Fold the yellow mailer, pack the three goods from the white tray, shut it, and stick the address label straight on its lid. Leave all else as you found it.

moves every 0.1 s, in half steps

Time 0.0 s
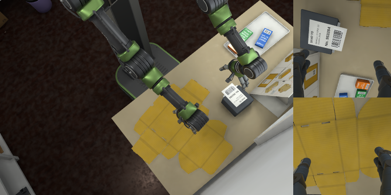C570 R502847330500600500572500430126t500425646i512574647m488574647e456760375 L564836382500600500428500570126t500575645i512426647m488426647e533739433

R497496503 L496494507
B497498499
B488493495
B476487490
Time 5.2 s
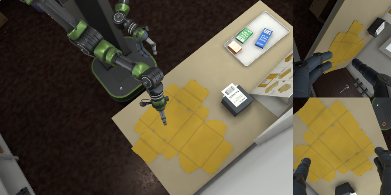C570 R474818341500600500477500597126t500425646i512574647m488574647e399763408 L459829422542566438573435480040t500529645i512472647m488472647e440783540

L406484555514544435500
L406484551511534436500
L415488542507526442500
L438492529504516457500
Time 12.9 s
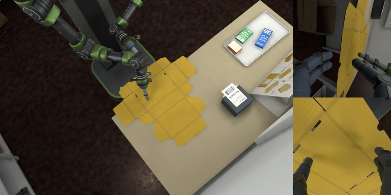C570 R451865387509599510506489599126t500428646i512574647m488574647e370827433 L440869431553550432531413461040t500529645i512472647m488472647e456824538

R501464443545548468500
R501464441546550466500
R502462439548550464500
R503464442548548464500i500499500
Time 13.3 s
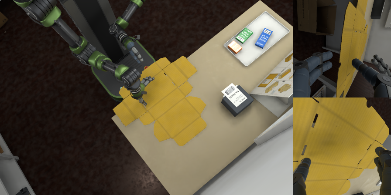C570 R452859377535588531530458586126t500425645i512575647m488574647e372825425 L440869431553550432531413461040t500529645i512472647m488472647e456824538

R501466448543544468500
R500472457536536474500
R498482474523524484500
hold
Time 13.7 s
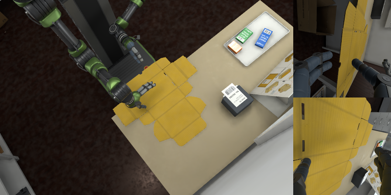C570 R453853369558572539538434564126t500425645i512574647m488574647e370824419 L440869431553550432531413461040t500529645i512472647m488472647e456824538

hold
R499498502
hold
R500500500t500504500i500496500m500496500 L499500497t500496500i500504500m500504500
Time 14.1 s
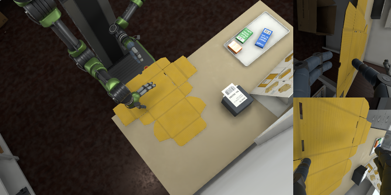C570 R453853368559571539539433563126t500425645i512573647m488574647e370824419 L440869431553550432531413461039t500528645i512472647m488472647e456824538

R498508499t500512500i500488500m500488500 L509510479503502499500t500495500i500505500m500505500
R498514499t500512500 L519520460503504499500t500495500i500505500m500505500
R498520499t500511500i500489500m500489500 L526526453t500498500i500502500m500502500
R498520499t500511500i500489500m500490500 L527528456t500492497i500506498m500507498
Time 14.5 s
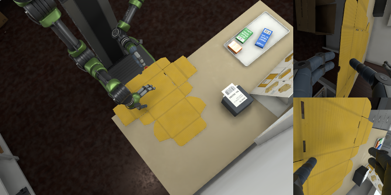C570 R453855368559571539539433563107t500438646i512561647m488562647e370824419 L443872425552550431530414460030t500524645i512477647m488477647e451825538

R497522498t500511500i500489500m500489500 L529528459t500497499i500502499m500502499
R497520498500502500500t500511500i500489500m500489500 L527526463t500492498i500506499m500506499
R497520498t500511500i500489500m500489500 L518518476t500501501i500500501m500499501
R498518499t500511500i500489500m500489500 Lt500497500i500503500m500503500
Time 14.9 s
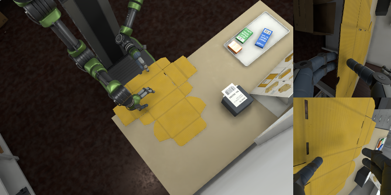C570 R453860367559571539539433563077t500452646i512547647m488547647e370824419 L448877418552550431530414460020t500518644i512481646m488481646e445827535

R498518499t500511500i500489500m500489500 Lt500505502i500498501m500498501
R498518499t500510500i500490500m500489500
R498520499t500505499i500496499m500496499
R498520499500502500500i500497500m500498500
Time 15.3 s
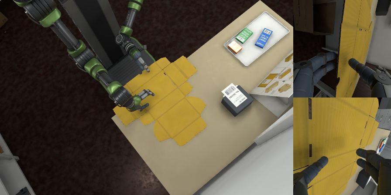C570 R453863367559571539539433563057t500463645i512537647m488537647e369825419 L448877418552550431530414460025t500522646i512480646m488480646e444827535

R498520499t500504499i500497499m500497499 Li500499500m500499500
R498522499t500512498i500491499m500490499
R497524501t500503500i500498500m500498500
R499524502t500498501m500500501 L500496500
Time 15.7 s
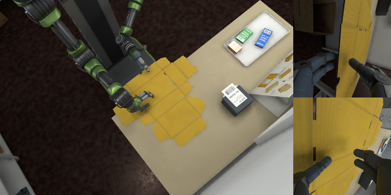C570 R453867367559571538540433562045t500470644i512531646m488532646e369825420 L448877418552550431530414460026t500522646i512479647m488479647e444827535

R499516502 L501484498
Rm500501500 L503472495
Rt500494501 L504464493
Rt500493501 L506464492
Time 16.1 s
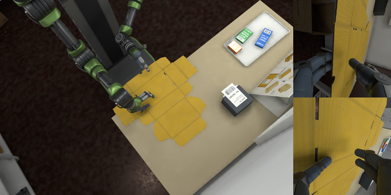C570 R453868366559571538540433563047t500470644i512534646m488534647e369825420 L449872417552551431530414459027t500522646i512478647m488478647e444827537

Rt500492501 L503474495
Rt500490502
Rt500489502 L498494499
Rt500488502 Li500502500m500502500
Rt500487502
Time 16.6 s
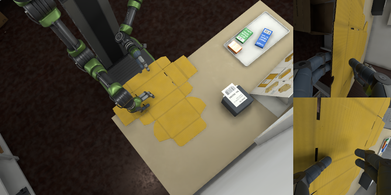C570 R453868366559571538540433563047t500470645i512534646m488534647e369825420 L449870417552550431530414460028t500522646i512477647m488477647e444826537

Rt500486502 Lt500495500i500501500m500501500
Rt500485502
Rt500484501 Lt500494500
Rt500483501 Lt500494500
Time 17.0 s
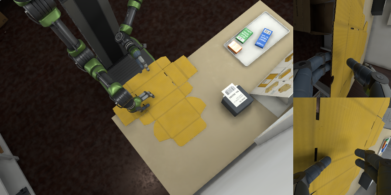C570 R453868366559571538540433563048t500469645i512534646m488534647e369825420 L449870417552550431530414460023t500517646i512477647m488477647e444826537

Rt500483501 Lt500495500
Rt500482501 Lt500494500
Rt500482501 Lt500494500
Rt500481501 Lt500494500
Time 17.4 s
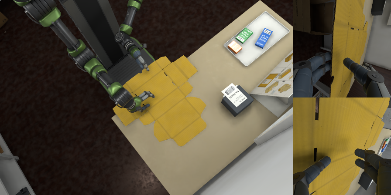C570 R453868367559571538540433563049t500468645i512534646m488534647e369825420 L449870417552550431530414460016t500510646i512477647m488477647e444826537

Rt500480501 Lt500494500
Lt500496497i500506498m500506498
Rt500479501 Lt500490494i500512496m500512496
Lt500485490i500517494m500517494
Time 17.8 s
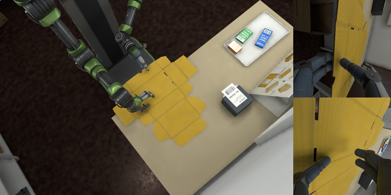C570 R453868367559571538540433563049t500468645i512534646m488534647e369825420 L449870417552550431530414460007t500504643i512480646m488480646e444827537

Rt500478501 Lt500485491i500516494m500516494
Li500513495m500513495
Rt500477501 Li500513496
hold
Rt500476500
hold
Rt500476500 Lm500513495
Rt500475500
hold
Rt500474500
L501498498503500502500
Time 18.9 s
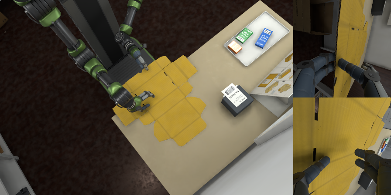C570 R453867367560571538540433563050t500466645i512534646m488534647e369825420 L449870417552550431530414460000t500499640i512485645m488485645e444827537

L508488491517500511500
Rt500473500 L514478483534500525500
L517468475546500535500
Rt500474499 L518464469550500540500
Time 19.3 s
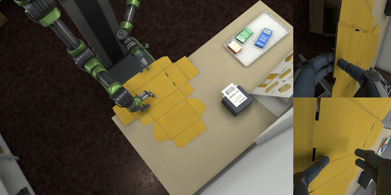C570 R453867366560571537539434564052t500465646i512534646m488534647e369825420 L452867415543571445543430443000t500498640i512485645m488484645e442826538

Rt500474499 L520466463552500541500
L520470458553500542500t500491496i500514494m500514495
L523476455555502544500
Rt500478499 L523482455555502544500
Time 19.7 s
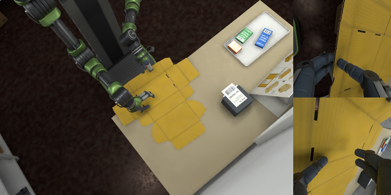C570 R453867366560571537539434564055t500462646i512534646m488534647e369825420 L456863410521594474558466426000t500498640i512485645m488483645e435830526

L524488453555502544500
Rt500479499 L525494454555502544500
Rt500480499 L527500456555502544500
L527508456556500542500
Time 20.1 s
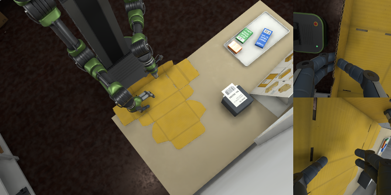C570 R453867366560571537539434564056t500461646i512534646m488534647e369825420 L460862403495600507560509421000t500498640i512485645m488483645e436830498

Rt500481500 L531520453556500542500
Rt500482500 L531530453556500542500
Rt500483500 L530542458553500540500t500492496m500516494
Rt500483500 L525548466546498535500
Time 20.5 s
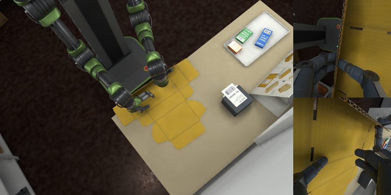C570 R453867366560571537539434564055t500462646i512534646m488534647e369825420 L465865395471587539552549430000t500498640i512484644m488483645e446820470

Rt500483500 L514540483531498523500
Rt500483500
hold
Rt500482501
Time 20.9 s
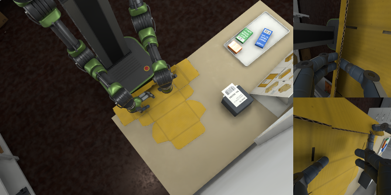C570 R453867366560571537539434564053t500463645i512534646m488534647e369825420 L467868393465581547549559436000t500499641i512485644m488484645e451814460

hold
Rt500483501 Lt500489494i500512496m500515495
hold
R496510507 L492512512498500499500
R497488508t500484500 L485500523484500487500
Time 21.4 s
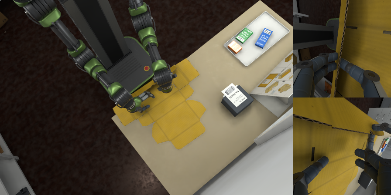C570 R453867366560571537539434564054t500463646i512534646m488534647e369825420 L467867393465582546549557435000t500500641i512485644m488484645e451814461

R496460507 L473484537469500475500
R496430499504498498500t500487500 L462478554455500463500t500488493m500514496
R494412487503496495500t500497500 L456478560447500460500
R491422463505492489500t500511500 L460480557447500460500
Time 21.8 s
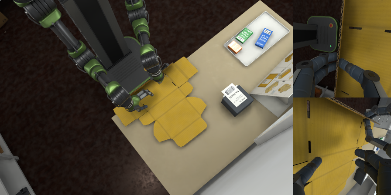C570 R452857365560570539538432563068t500449646i512534646m488534647e370824418 L462864399482595525558530424000t500499641i512485644m488485645e442825481

R491446437508490481500t500515499 L465482549454500465500
R487468410512484474500 L476474532470500476500i500514495m500514495
R485478392513482470500 L487458516
R482480385514480468500t500503500 L496444507497498498500
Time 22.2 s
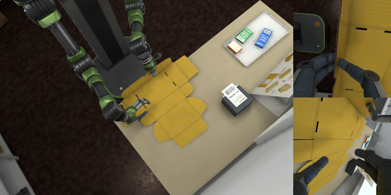C570 R450849349566556551519423560054t500463645i512534646m488534647e372819406 L458857405498600503560503420000t500499641i512485645m488485646e436830498

R481480387512482467500 L496436507500496500500
R483482402512484472500 L494434508500494500500
R486484424508488477500 L494432508
R493490457504492486500 L496436509500496500500
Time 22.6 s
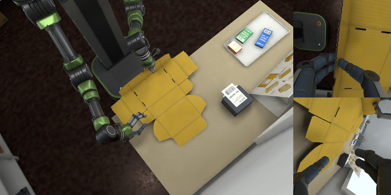C570 R448845331568540561499417555052t500465645i512534646m488534647e373807387 L457845406498600503563503422000t500499641i512485645m488485646e436829495

R497494483 L497442508502496501500
L498462506
hold
hold
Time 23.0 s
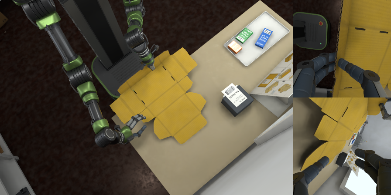C570 R447845330568539562498417555052t500465645i512534646m488534647e374805385 L457839407498600503564504423000t500499641i512485645m488485646e437828491

hold
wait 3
R502500504 L502500504
hold
hold
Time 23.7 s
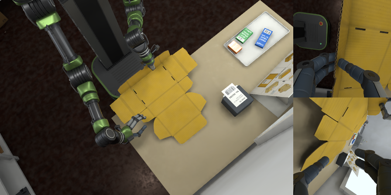C570 R448845330568539562498417555052t500465645i512534646m488534647e374805385 L457839407498600503564504423000t500499641i512485645m488485646e437828491

hold
R494508506500504500500
R488522507500508500500 Lt500489494i500514494m500515493
R490548508
R496568507
